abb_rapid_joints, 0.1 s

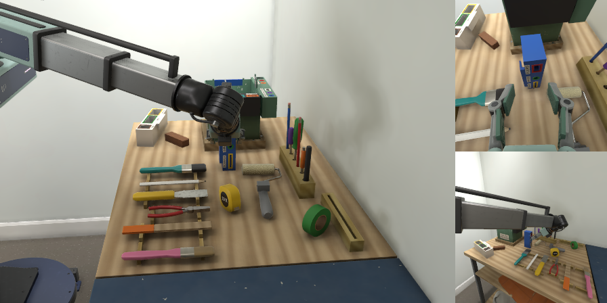R joints 30 80 178 149 46 -101 -114, 740 -215 116, 9 77 -63, 99 -11 1, 56. Torso joints 691. Base. Camera 644 -1292 560, 8 91 -41, 100 -9 0
MoveAbsJ [30.2,79.7,178.5,148.9,46.3,-100.9,-114.1], vmax, fine, tool0;
g_MoveTo 56.3;
Set_torso [691.2];
Set_base [0.0,0.0,0.0];

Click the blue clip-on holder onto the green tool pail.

MoveAbsJ [28.8,79.7,189.1,159.6,44.1,-104.0,-116.7], vmax, fine, tool0;
